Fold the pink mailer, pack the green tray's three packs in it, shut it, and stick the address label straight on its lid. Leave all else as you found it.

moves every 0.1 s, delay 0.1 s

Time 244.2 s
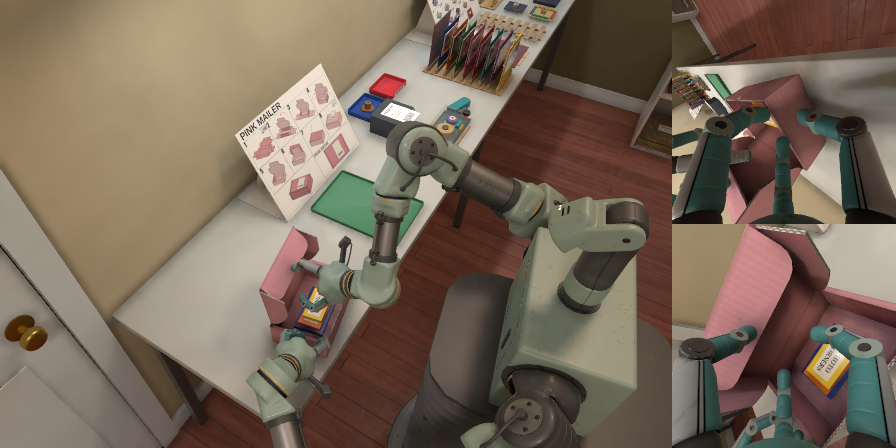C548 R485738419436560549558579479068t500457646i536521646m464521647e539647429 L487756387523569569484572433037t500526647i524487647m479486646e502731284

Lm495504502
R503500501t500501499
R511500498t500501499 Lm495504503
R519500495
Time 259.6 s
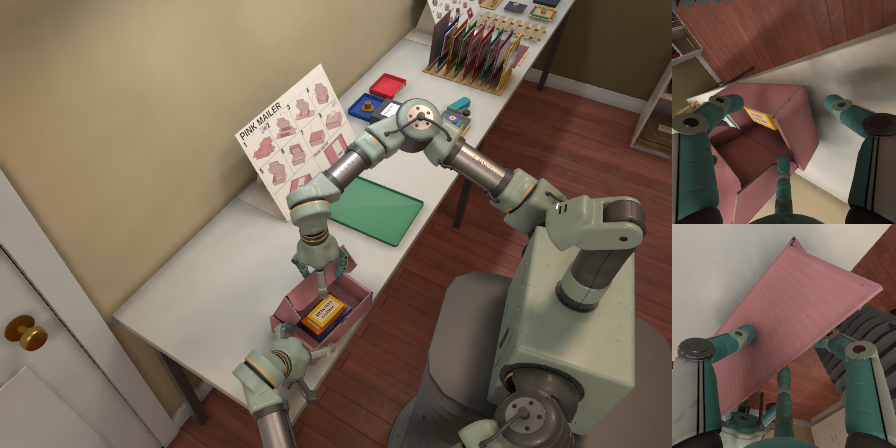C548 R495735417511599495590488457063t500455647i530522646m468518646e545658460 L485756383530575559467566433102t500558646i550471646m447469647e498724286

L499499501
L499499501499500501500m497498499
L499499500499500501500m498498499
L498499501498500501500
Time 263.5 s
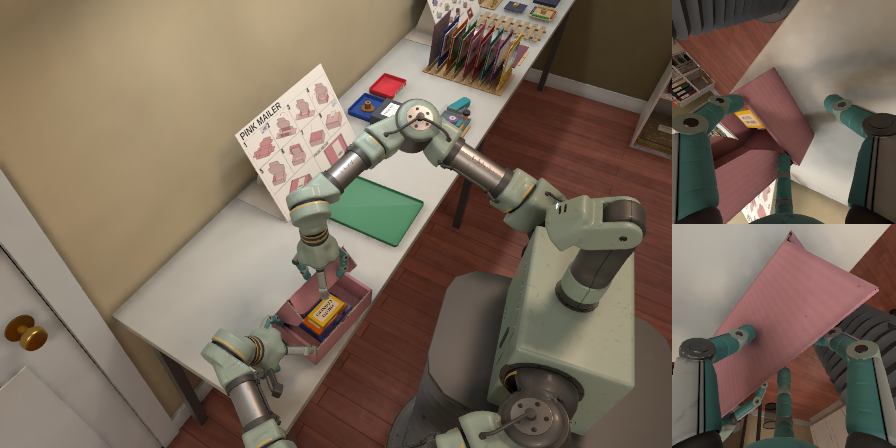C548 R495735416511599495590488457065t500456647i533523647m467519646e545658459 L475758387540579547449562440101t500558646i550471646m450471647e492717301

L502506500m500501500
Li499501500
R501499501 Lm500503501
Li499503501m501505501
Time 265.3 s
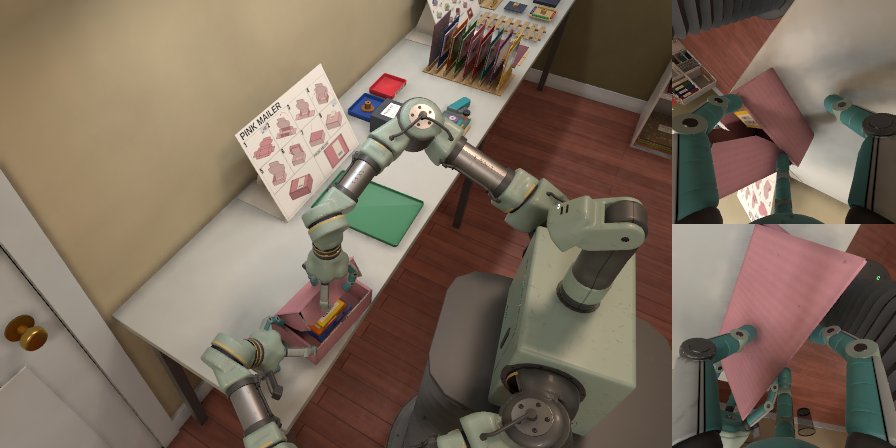C548 R499739411501600499578499437065t500456647i534520647m467520646e545657459 L475759387540578549449563442102t500558646i551470646m450469646e492718301

Li496507501
R501500501 Lm501511501
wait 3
L502503500497498500500m501511500
L502500500497497500500
L502498500497496500500i495506500m501511500
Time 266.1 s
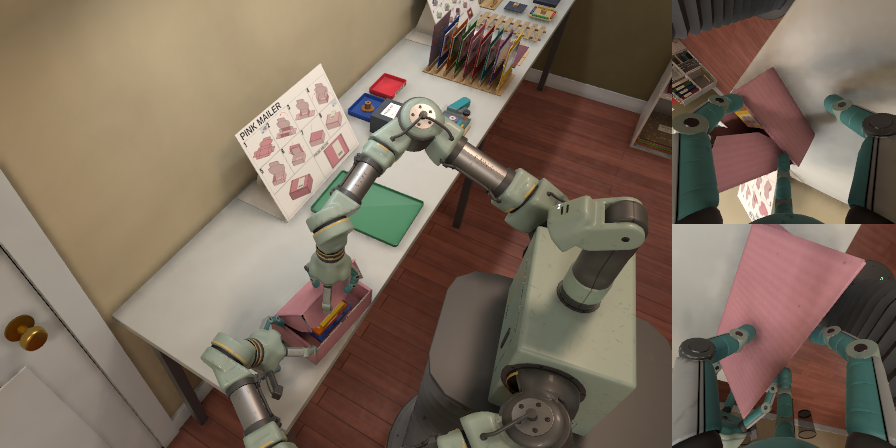C548 R499740411500600500578500437066t500456647i534521647m467520646e545657459 L475759387540577549449563442101t500558646i551471647m450470647e492718301

L501498500
L500502499498497501500i496503500
R501500500501500500500 L500506499i496501500
R503502499503500503500 L500508499m502507500
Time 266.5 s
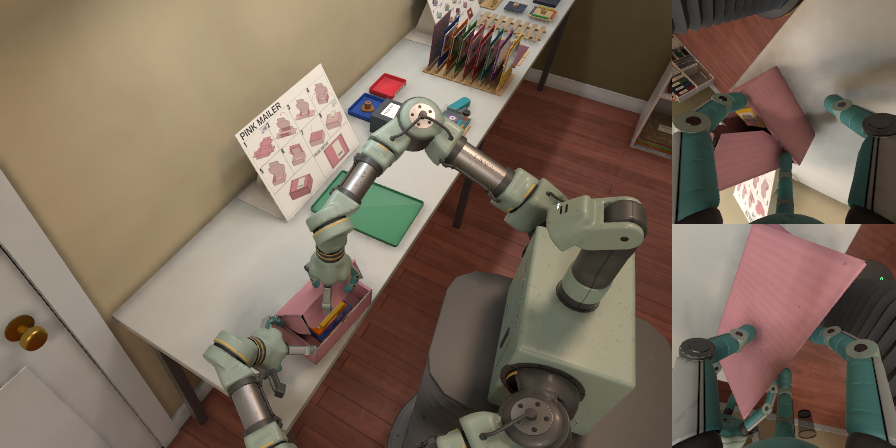C548 R499740411500600500578500437066t500456647i534521647m467521646e545657459 L476758387539578549451563439099t500558646i550475647m449473647e492718300

R505506498505500506500 L500509500i496500500m502507500
R507511496508500510500 L500509500i495500500
R509514495510500512500
R510517494511500514500
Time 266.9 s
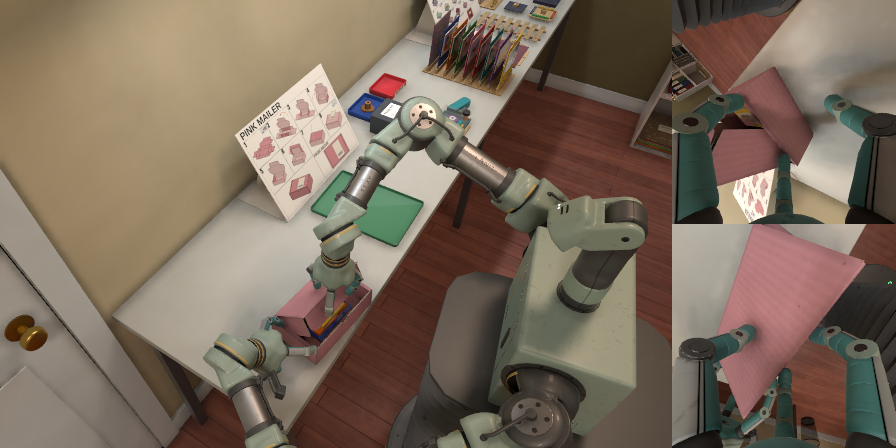C548 R500741410495600504578506437066t500456647i534521647m467521646e545655458 L475759387538578550451563439101t500558646i551472646m449471646e492718300

R509518494512500515500e492492474 Li495502501
R508519495512501515500e489495469
R507519496511500514500e488499468
R505513497507500509500 Li494503501m503511501
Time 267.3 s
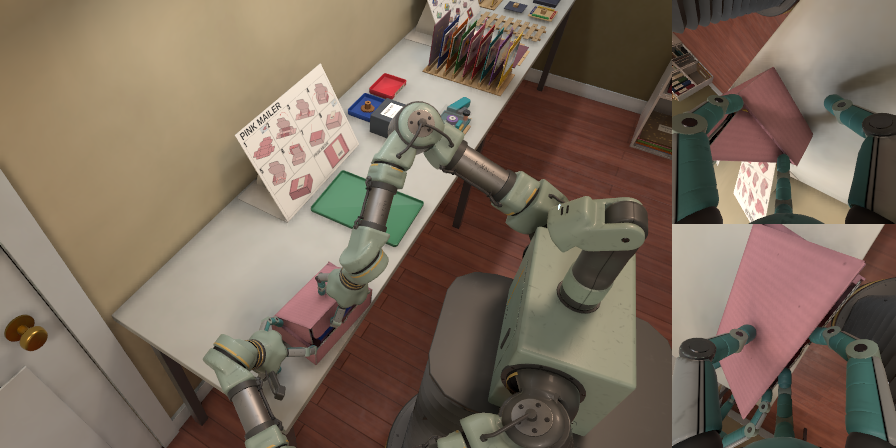C548 R503748408475595520574532441066t500456647i534521647m467521646e542652449 L475759387539578550451563440102t500558646i551471646m449470646e492719300

R503506499503500505500
hold
hold
Lm503512500
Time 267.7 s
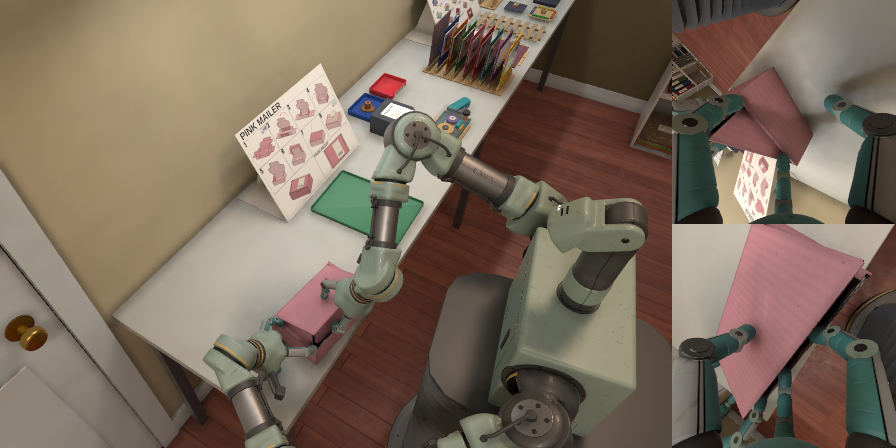C548 R504751407467591526571542443066t500455647i534521647m467520646e540653443 L475759387539578550451563440102t500558646i551471646m449470647e492719300

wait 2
R502500500498500497500t500502500i501499500m499499501
R504499499496500496500t500499500i504501500m495501501 Li493503502m503513501
R505499498495500494500t500496500i508503500m491504500
R505500498495500494500t500496500i509504500m491504500
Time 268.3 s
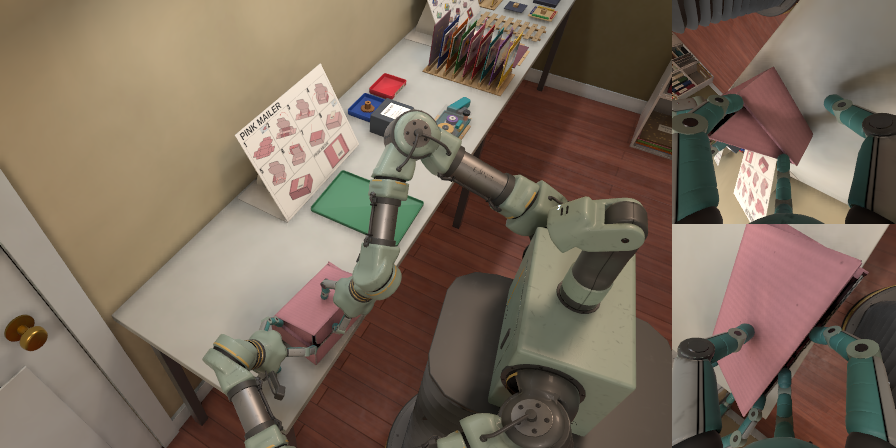C548 R504751407470592524572538442070t500453647i535522647m465521647e540653444 L475759387539578550451563440101t500558646i551471647m449470647e492719300

R504500498494500492500i508503499m492504499 Li493503501
R504500498493500491500i504502500m496502500
R504501499491500489500m499500500 Li493503501m504514500
R504501499491500489500t500502499
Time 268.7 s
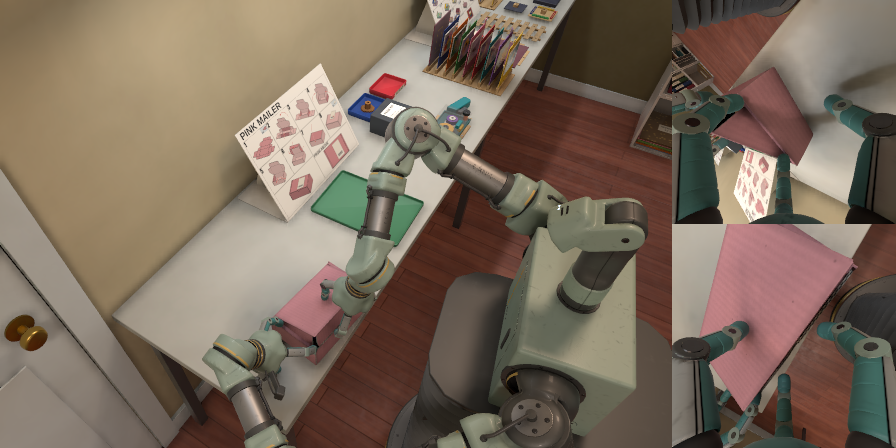C548 R506751406479596517575527439086t500448647i544525647m456525647e541655449 L475759387539578550451563440101t500558646i551471647m449470647e492719300

R504502499490500488500t500503499
R503503499491500489500t500504499 Li492503500
R503504499491501489500t500505500
R503505499492500491500t500505500
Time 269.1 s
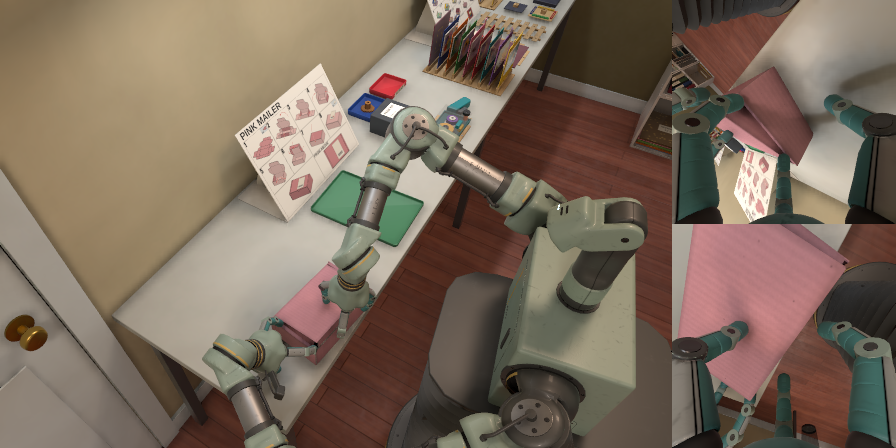C548 R507752405493600506578509437086t500447646i544525647m457525647e542659455 L475759387539577550451563440101t500558646i551471647m449470647e492719300

R503506499494500492500t500505500 Lm504514499
R502507500496500494500t500506500
R502505500
Rt500505500 Li492502501
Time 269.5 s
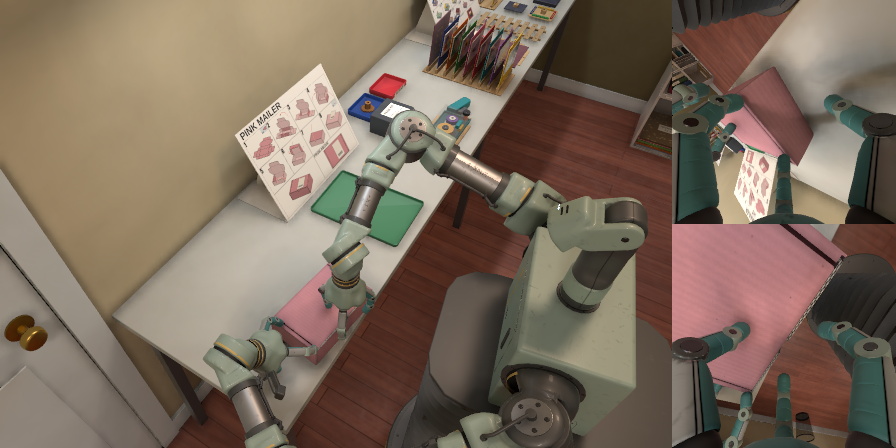C548 R508754404502600499578498437085t500450646i544525647m457525647e541664458 L475759387539578550451563440101t500558646i551471646m449471646e492719300

R502502500499500499500 Lm505514500
hold
Li491502500
Rt500502501
hold
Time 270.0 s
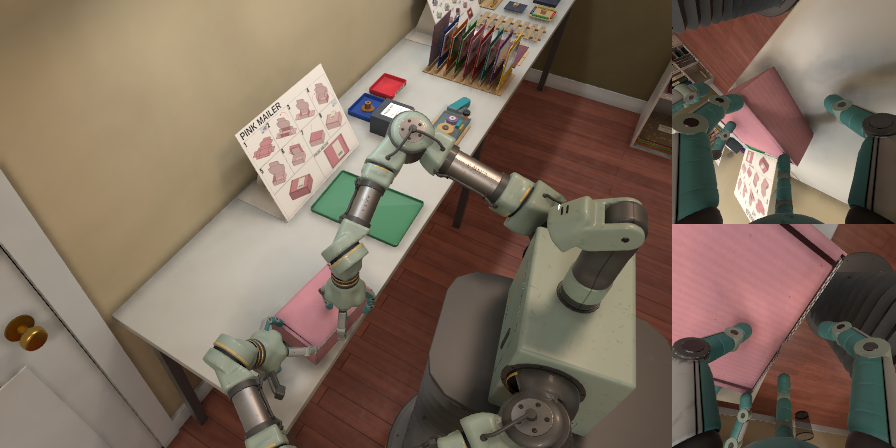C548 R508754404502600498577497437084t500451646i544525647m457525647e541664458 L475759387539578550451563440101t500558646i551471646m449471646e492719300

hold
R500502503499497499500 L502507500497496500500i491503501m506514501
R499502506499494499500t500502500 L502507500497494500500
R498502508499493499500 L503507499497492500500m506515501
R497502508500492499500t500499500 L503507499498490500500
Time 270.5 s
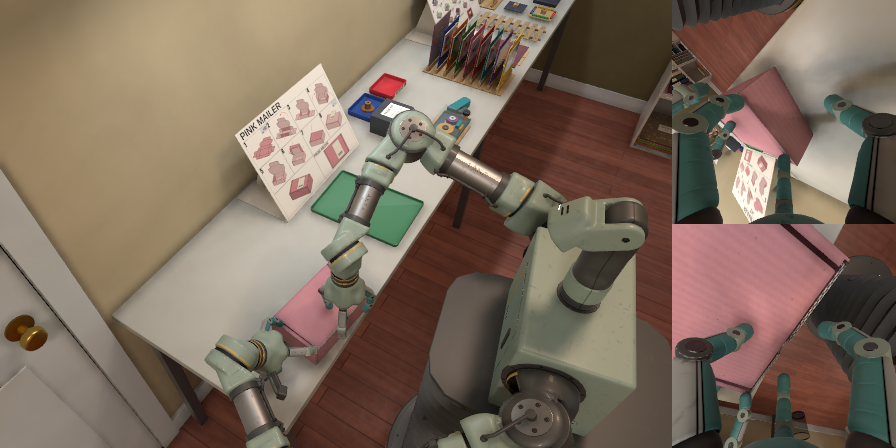C548 R508754405502600498580497440082t500454647i544525647m457525647e542664459 L475759387537578551453563439101t500558646i551472646m449471647e493719299

R497502508500492499500 L504508500498490500500i491501501m506515500
R497502508500493500500t500495501 L504507500497491500500m507513500
R498502507500495500500t500493501 L502507499497494500500i495502501
Rt500492501 Li498502501
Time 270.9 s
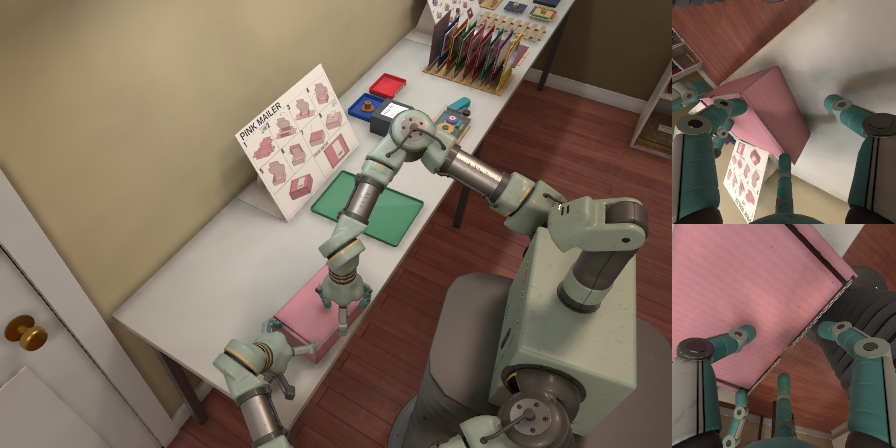C548 R507754407502600498585497448080t500456646i544525647m457525647e542664459 L476759387532578555459563434097t500558646i545471647m449472647e494721295

Rt500491501 L501506499497498499500i500502500
Rt500490501 Li501503500m506513499
Rt500490501 Li502503500
Rt500490501 Li503503500
Li503503500
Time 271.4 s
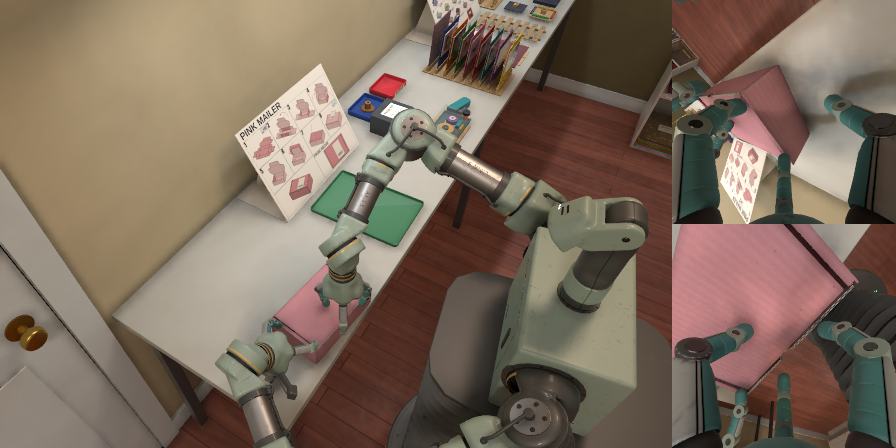C548 R507754408502600499586497449083t500452647i544525647m457525647e542664460 L476759387531578555460563434098t500558646i545471647m450471646e495722295

R500502502t500491501 L500505498t500495500i501503500m507509500
R501499501t500491500 L500498497t500487500i501502500m512508500
R502497500501501501500 L499489495i501502500m511507500
R504498498504501506500 L498477492t500491500m511506500
R506500497507500512500t500502500 L496467489t500489500i501501500m511505500
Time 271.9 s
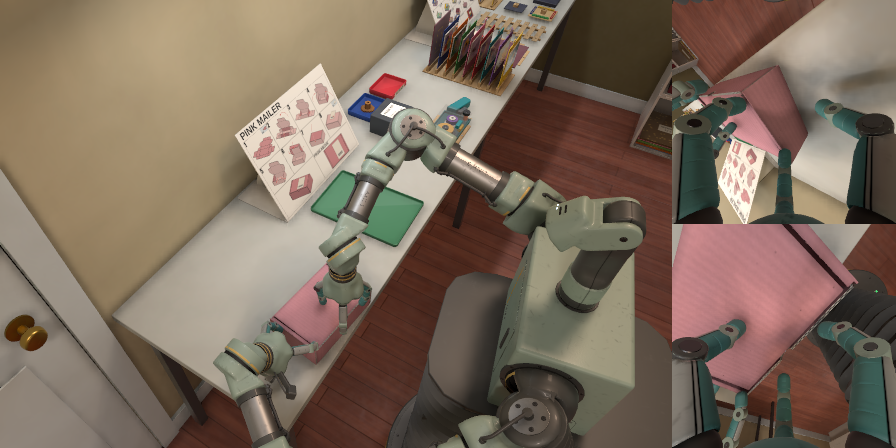C548 R507754408502600499586498449088t500444647i544525647m457525647e543664460 L476759386531578554461562432085t500548647i547471647m458477646e494721295

R508503496510499516500t500506500 L496463487t500489500m511505500
R508505496511499518500t500507500e495484479 L496466487t500488500m510506500
R507506496511500519500e493486475 L497477491t500497499i496503499m503502499
R506506498509500517500e492491474 Lt500488496i479512497m515509495
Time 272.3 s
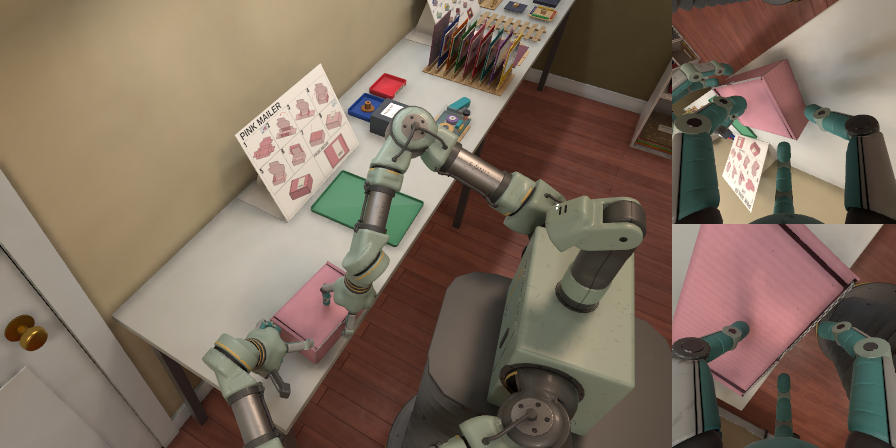C548 R508755407482598512584522450085t500449647i544525647m457525647e542659455 L474746381531579554461562432066t500534647i547472647m471483646e493714292

R501504500506500512500e494497482 L500497499t500496500i495503500m504502500
R496502504504500507500 Li493504500
R492500506 Li492505501
R491499507
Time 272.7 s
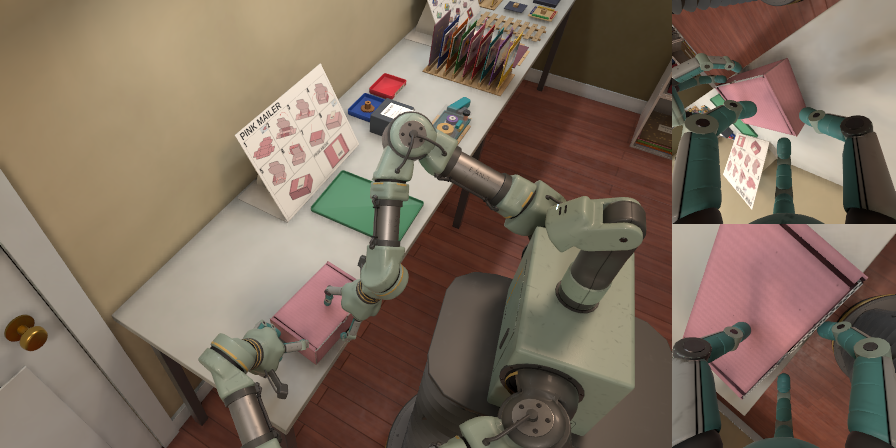C548 R507757407468593519580537453084t500450647i544525647m457525647e540656447 L473744380531579553461562432050t500529646i537479646m476486646e493712291

R490499507i499499500 Li490506500
R492498506 Lt500488496i488507495m514508494
R499495502 Lt500499500i498501500m500500501
R506492498 Lt500502501i500500501m497498501
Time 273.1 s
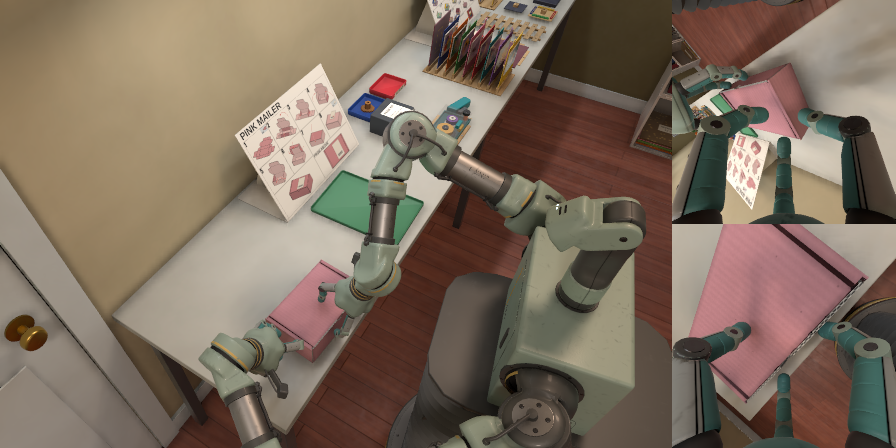C548 R504757409468593519580537453085t500450647i544526647m457525647e540656448 L473744381531579553461562432032t500524645i523487644m481489644e493712291

R508493497
hold
hold
R501499500
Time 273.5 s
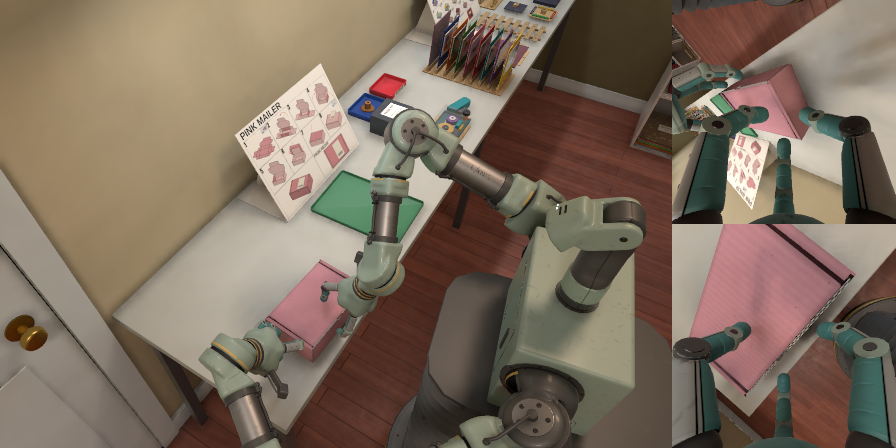C548 R506755409468593519580537453084t500450647i543525647m457525647e541655448 L473744380531579553461562432042t500528647i525486647m475485646e493712291

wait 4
R501498500
hold
hold
R504483498t500508500i493496500m507496500 L501497515503493497500
R507469498499501500500t500512500i490494500m510494500 L500495529506487493500
R511463500498504499500t500512500i490494500m510494500 L500494540508483491500
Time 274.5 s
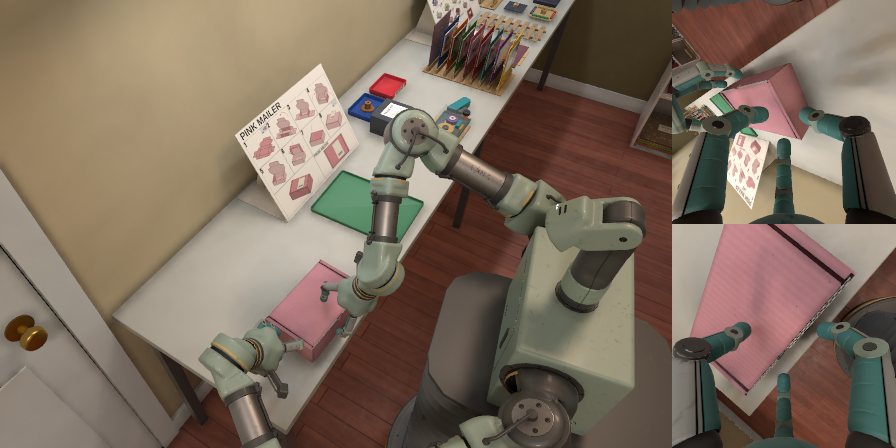C548 R506754408468593519580537453081t500452647i542524647m458524647e541654448 L473744382530578555463563432042t500529647i525486647m475485646e493713292

R515469505498508497500t500512500i489494500m511494500 L500493541508482491500
R518479510497512495500t500513500i489494500m511494500 L500494541509481492500
R520486515495516493500t500513500i489494500m511494500e513494518 L499494541510481492500
R521491519494519493500t500513500i489493500m511494500 L499495541510481493500
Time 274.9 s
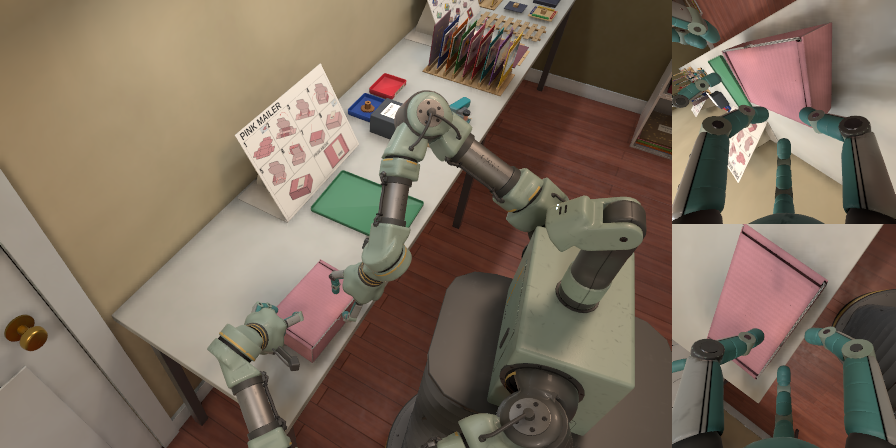C548 R510742409472594520577534445050t500468647i529517647m471517647e547646452 L473742397525569568486572433042t500529647i525486647m475485646e493720298

R522493520493520493500t500506500i495497500m507496500 L500494541510482493500
R522494520493520493500t500505499i494497499m505497499 L501494541511482494500
R522494520493520494500t500504498i495497498m504498498 L501494541512482495500
R522494520492520494500t500510496i488493495m511494495 L501495541512481496500
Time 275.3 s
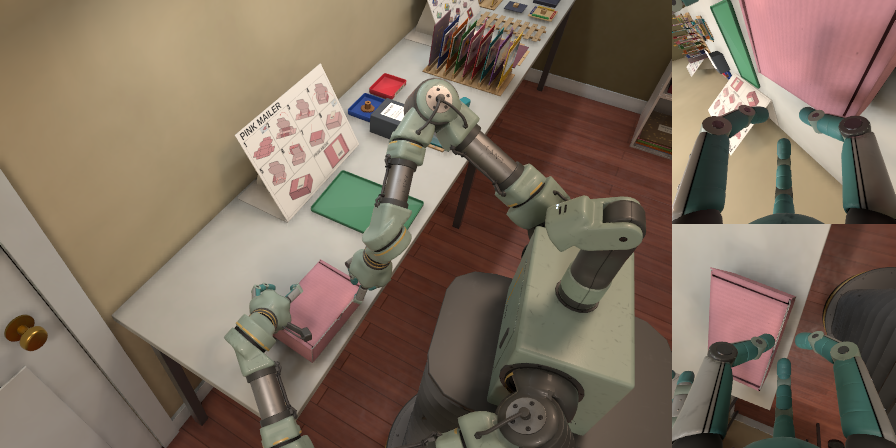C548 R518740416485597517563522426028t500479647i520512647m481511647e552646461 L471740412514557581507581442042t500529647i525486647m475485646e495728305

R523494521492520495500t500502499i497498498m504498498 L500495541512481496500
R523494521491520495500t500506498i491495496m509495496 L501494541512481496500
R523494521491520496500t500495503i504502503m496502503 L501495542512482497500e521533539
R522494520491520496500 L502494542513482498500e530539548
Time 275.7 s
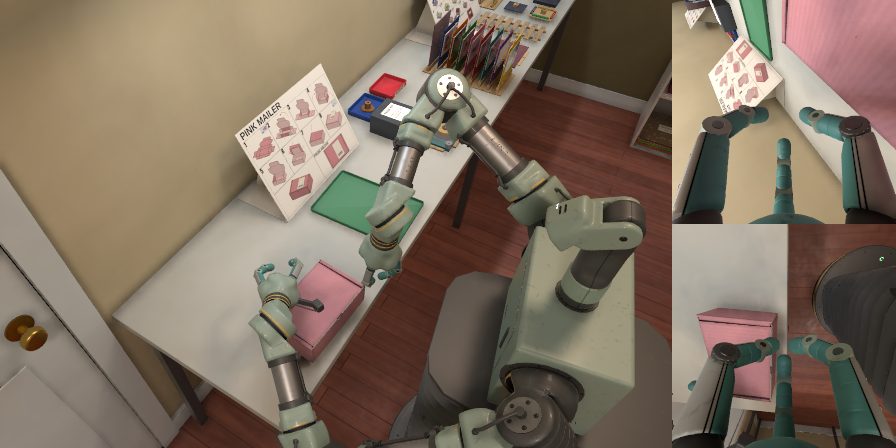C548 R525738422494599510546512412013t500485644i512507644m488507644e560648473 L471739425499546589522587456042t500529647i525486647m475485646e500738315

R523494520491519497500t500495502 L501495541513481499500e538541555
R523494520491519497500i503502501 L501495540512481499500e544538558
R523494521491520498500 L500495537511483500500e547531560
R523494520491520499500 L500496530509487500500e541522550
